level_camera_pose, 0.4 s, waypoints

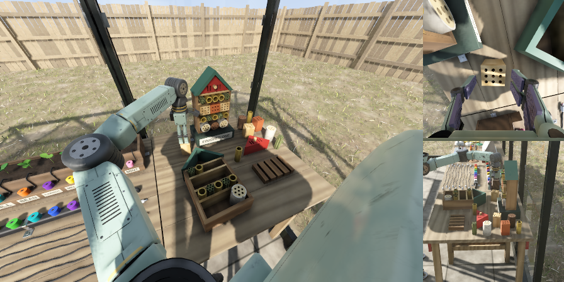R -139 447 565, 0 100 0, 8 0 -100, 69. Base. Camera 561, 0 65 76, 100 0 0
R465612391500600500508500400069 B500500500

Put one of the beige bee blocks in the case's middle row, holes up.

R465618391500600500508500400048
